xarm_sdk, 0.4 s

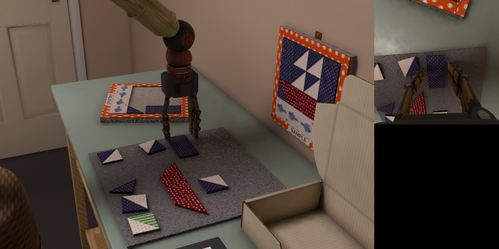R 617 125 50, 1 0 -100, 100 2 1, 65. Base. Camera 271 -937 653, 29 84 -46, 95 -32 0
arm.set_servo_cartesian([617.0, 125.0, 49.9, 179.2, 0.1, 91.3])
arm.set_gripper_position(419)
base.move(0.0, 0.0, 0.0)

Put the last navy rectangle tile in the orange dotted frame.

arm.set_servo_cartesian([615.2, 123.8, 31.7, 179.2, 0.1, 91.4])
